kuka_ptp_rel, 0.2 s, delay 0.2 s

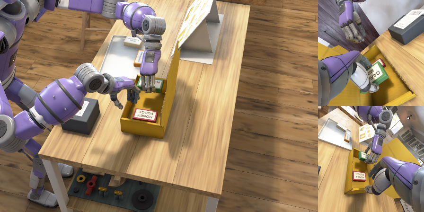R joints 94 51 -52 109 80 -68 -14, 541 -128 161, 17 1 -99, 47 88 9, 29, tips 15 25 125, 21 69 125, 4 69 126, -12 69 122. L joints 100 28 -61 78 90 -74 -47, 583 35 108, 10 0 -99, -3 100 0, 50, tips 15 -12 124, 21 -78 126, 4 -78 125, -12 -78 122. Torso joints 370. Base. Camera 863 -976 1088, -16 67 -72, 97 24 1

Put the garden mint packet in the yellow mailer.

R: GRIP(28.7)
L: PTP_REL {A1 -2.48, A2 -0.56, A3 -1.27, A4 -1.90, A5 -0.67, A6 2.92, A7 -2.49}
L: GRIP(35.9)
